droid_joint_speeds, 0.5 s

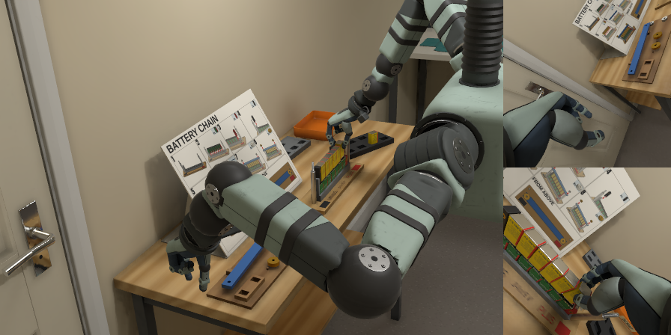R joints 140 35 -16 115 -9 15 -40, 477 -378 905, 2 -2 -100, 100 0 2, 12, tips 12 27 104, 20 51 105, 5 51 105, -8 36 47. L joints 150 98 50 112 74 -3 -93, 413 418 993, 0 0 -100, -94 35 1, 16, tips 13 -19 105, 13 -60 105, 5 -36 62, -9 -34 55. Torso joints 746. Base. Camera -142 1116 1623, 47 -77 -43, -87 -49 -7

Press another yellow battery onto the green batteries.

[-0.09, 0.02, 0.03, -0.03, -0.02, 0.05, -0.02, 1.00, 0.000, 0.000, 0.000, 0.000, 0.000, 0.000, 0.000, 0.000, 0.000, 0.000, 0.000, 0.000, 0.00, -0.01, -0.01, 0.00, -0.01, 0.00, 0.00, 0.79, 0.000, 0.000, 0.000, 0.000, 0.000, 0.000, 0.000, 0.000, 0.000, 0.000, 0.000, 0.000, 0.000, 0.000, 0.000, 0.000]
